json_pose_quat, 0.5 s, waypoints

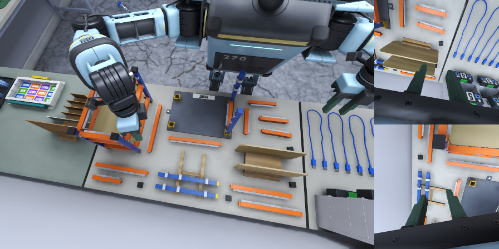R 499 -334 329, 21 0 -98, -91 -36 -19, 38. L 330 263 328, 21 1 -98, -2 100 0, 39. Base. Camera 629 -130 834, -33 -10 -94, -18 98 -5
{"right": {"position": [0.499, -0.334, 0.329], "rotation": [0.060, -0.820, 0.563, -0.084], "gripper": 0.038}, "left": {"position": [0.330, 0.263, 0.328], "rotation": [0.107, -0.009, 0.994, 0.003], "gripper": 0.039}, "base": [0.000, 0.000, 0.000]}

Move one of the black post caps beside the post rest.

{"right": {"position": [0.616, -0.337, 0.317], "rotation": [-0.047, -0.807, 0.579, -0.106]}, "left": {"position": [0.329, 0.263, 0.328]}}
